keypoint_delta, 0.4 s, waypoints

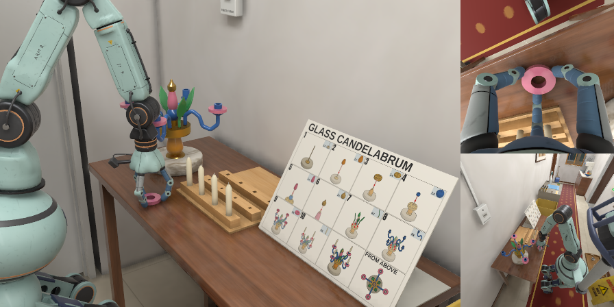R -231 654 1283, 0 100 0, 32 0 95, 51, tips 0 -31 146, 30 18 146, -31 18 146. Base. Camera 669, 0 38 93, 100 1 0

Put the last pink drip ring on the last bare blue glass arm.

R481471513505500514495501486t500517494i478487491m523487491 B500500500
